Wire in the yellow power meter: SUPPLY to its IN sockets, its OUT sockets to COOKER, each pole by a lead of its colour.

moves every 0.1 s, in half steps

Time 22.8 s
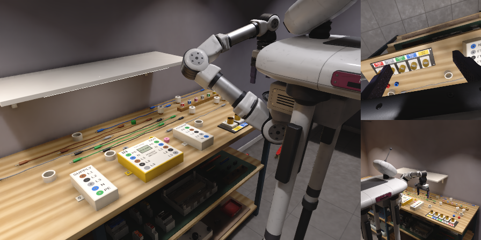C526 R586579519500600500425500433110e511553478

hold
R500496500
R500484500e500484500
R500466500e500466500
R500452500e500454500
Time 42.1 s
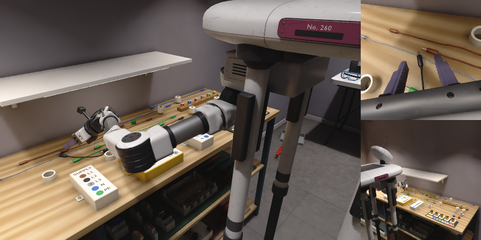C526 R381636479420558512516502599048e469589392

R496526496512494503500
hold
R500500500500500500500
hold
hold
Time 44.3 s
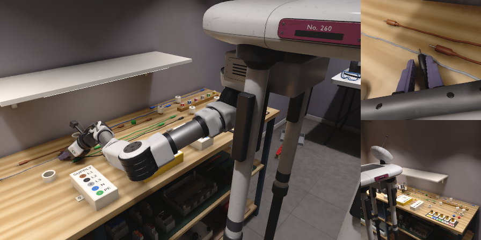C526 R373648475419557511514501599016e470598395

hold
hold
hold
R500498496502498498500
R504478490506498494500
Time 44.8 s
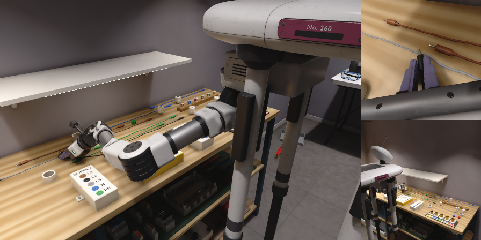C526 R373647475419558511513499599012e470598395

R511456481511496487500
R526448459523492473500e520458453
R539452440536486458500e533456438
R549458428542480448500
R553466423541478442500
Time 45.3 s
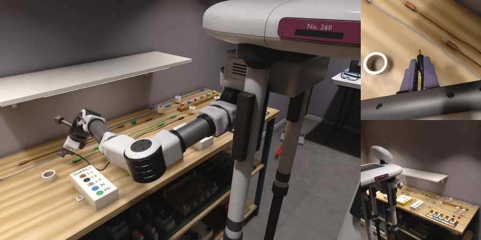C526 R382635462439577522497471596012e476589382

R554470421539476438500
R556472419535472434500
R556474419531470433500
R556476419527470433500
R556480419521470431500
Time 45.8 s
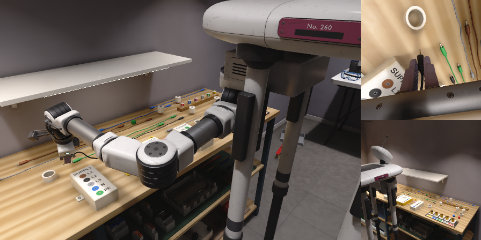C526 R397628441482591537452459578012e484585373

R556482421517470429500
R555486427513472429500
R555490435507476432500
R552498450503482442500
R547506468500486454500
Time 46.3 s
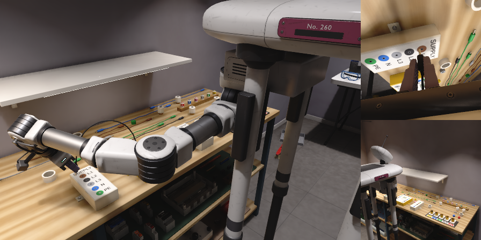C526 R411626425525585546422490561012e484582373

R542514492499490468500
R534518508497494482500
R521512511
R506504504500500498500
R500500500
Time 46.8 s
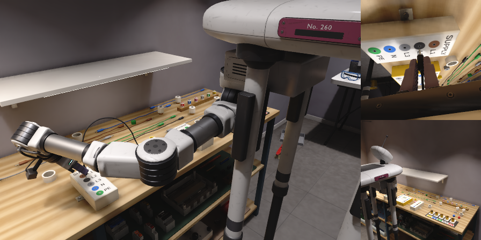C526 R417628425534582546419500559012e484583373

hold
hold
hold
hold
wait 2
R500502502
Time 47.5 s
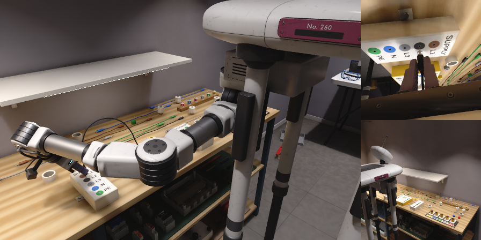C526 R417628426534582546419500559012e484584373

R500506504
R500510504
R500512502
R500512500
R500512500
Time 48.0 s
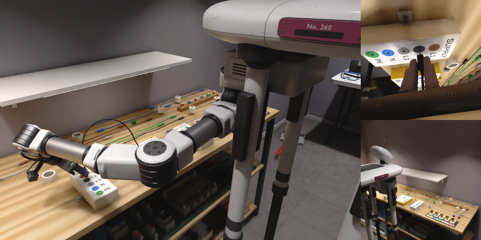C526 R417631426534582546419500559012e484585373

R500512500
R500516500
R500516500
R500518502
R502516502
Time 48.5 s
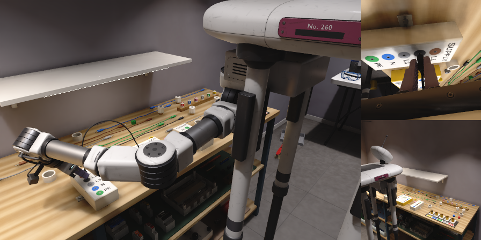C526 R417633426534582546419500559012e484586373

R502518502
R502522502
R502526502
R502530502
R502530502
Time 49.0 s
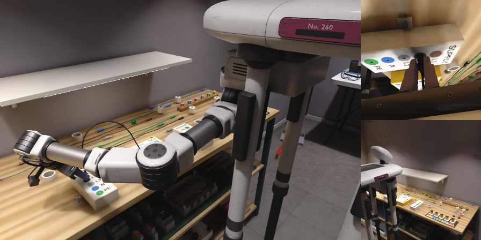C526 R417634426533582547419499559012e484587374

R500502500498500500500
hold
hold
hold
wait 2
R502500500
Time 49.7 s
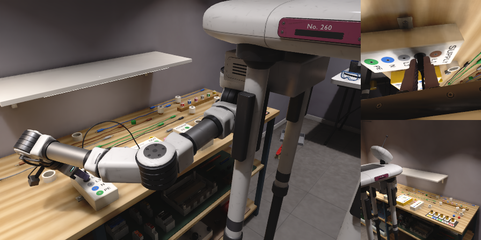C526 R417634426533582546419500559012e484587373

hold
R502498500
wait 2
R500498500500500498510
R500498500500500498508
hold
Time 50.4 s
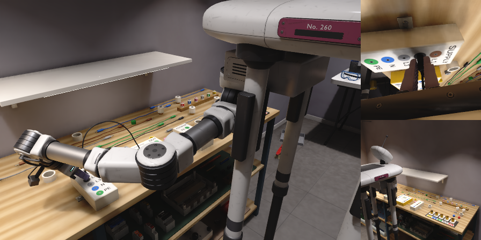C526 R417634426534582546419500559013e484586373

hold
hold
hold
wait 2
R498490494
R489474484
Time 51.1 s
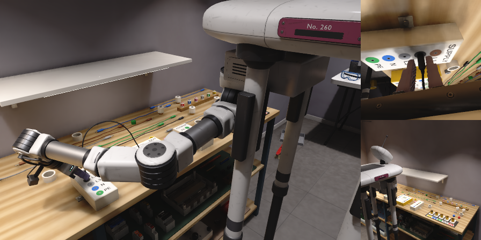C526 R417633425534582546419500559020e484586373

R479458481498502506500
R473452487499506514500
R468444499497510526500
R463434516496516542500
R463424530493518556500
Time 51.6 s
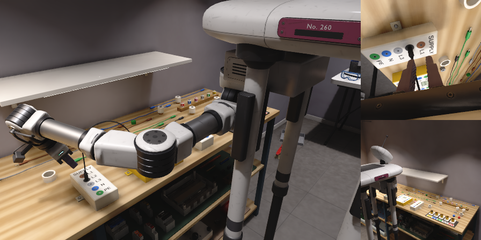C526 R409620424521588542425487564020e484578373

R470420541493518562500
R478422547493516564500
R486428553491514564500
R499432558491510564500
R509436564491506564500e541488472
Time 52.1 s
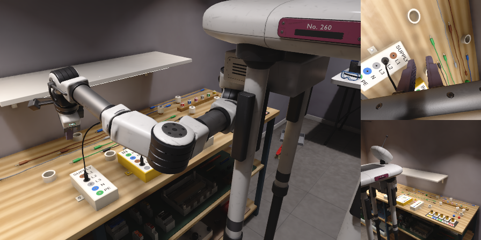C526 R405598439467588534455454576020e493569366

R521444569491500562500e535486478
R534452577489496559500e523478487
R544462582486492553500e502468502
R550476588486486547500
R550498590486478541500
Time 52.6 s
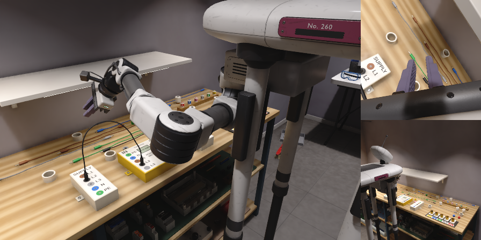C526 R414589457430568521473447580020e495562365

R546520590486470535500
R536540586483466527500
R522560579481462519500
R505580566478462509500e390492667
R490596552476462503500e416486670
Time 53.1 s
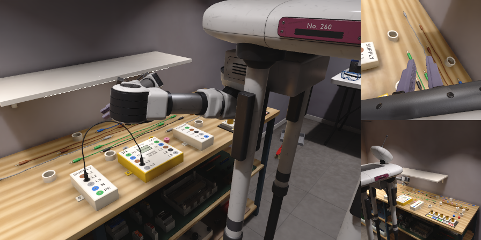C526 R421604480416551483457455578020e467557397

R474604537472464497528e439496655
R459606524470470491500e458506638
R444600507471474483500e473522603
R433586487473480477500e483536571
R429570473475486473500e492534534
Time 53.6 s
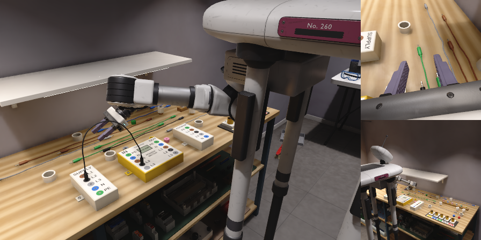C526 R408629483430551450434482573048e456560429

R428552463481492471500
R440540463487496473500
R458538468493498480500
R477530481497500488500
R490514492
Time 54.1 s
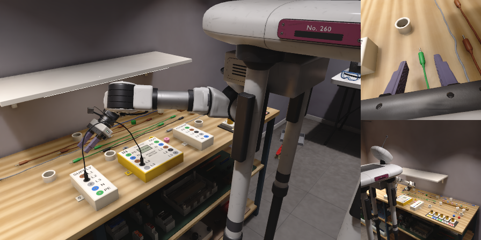C526 R396639475442557443430501572048e455566431

R498502498
hold
hold
R496504496500500500472
R490510490500498500500
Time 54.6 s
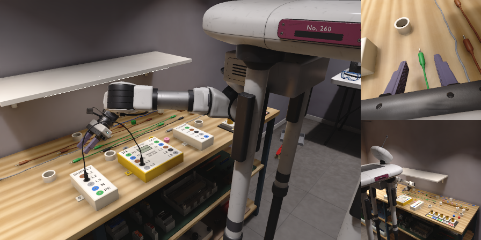C526 R395639475442557443430501572048e455567431

R485518483500496500500
R481522479500494500500
R483522481
R487522487500498502500
R492522492500498502500
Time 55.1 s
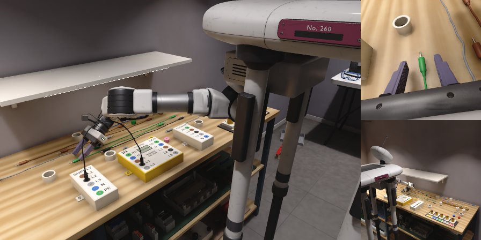C526 R391645470443557441428500569047e455570430

R496520496
R500516498
R500510498
R500506500
hold
hold
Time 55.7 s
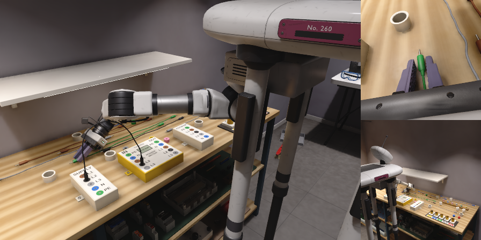C526 R391648470443557440427500569020e455573431

R500502500500500498481
hold
hold
hold
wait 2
R496492500502502502500
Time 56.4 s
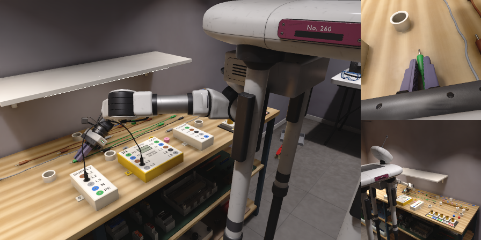C526 R391648470444557440427500569012e455573431

R486472501506502506500
R466458504517504511500
R444460509531508519500
R437474513545514520500
R439488515553520516500
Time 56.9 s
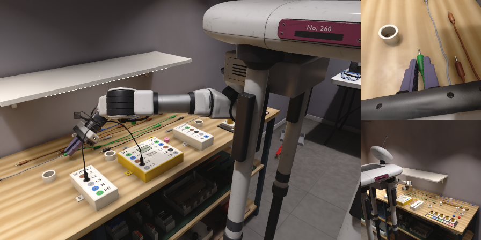C526 R381640472434561456433477570012e456568423

R453494514556526507500
R466492512556532499500
R480488511554536494500
R494482508549538488500
R510472502545540480500
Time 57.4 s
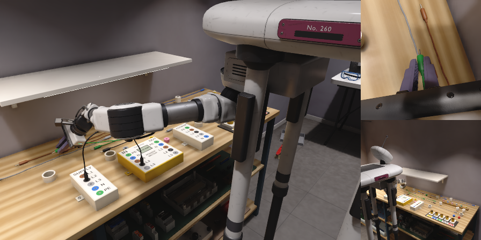C526 R373637474430571508451444567012e464571399

R524462491539542474500
R535452476533540470500e545490432
R546444460526536467500
R556440445520530463500e543516444
R561438435514526461500
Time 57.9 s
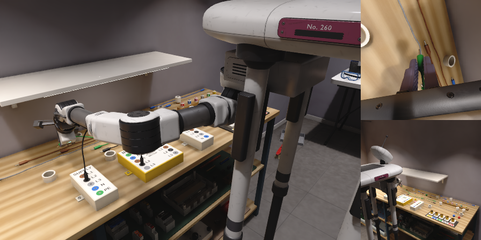C526 R382624466460579547456439566012e476570381

R563438427508520458500
R562438421502514456500
R562442417496510456500
R560450413490506454500
R562464409488502453500
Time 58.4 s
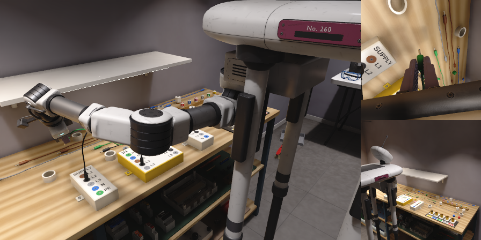C526 R398609445497586550444457571012e481564376

R566484407486500455500
R570510405486498457500
R572530407488498461500
R574548412492498466500
R574560420495498470500
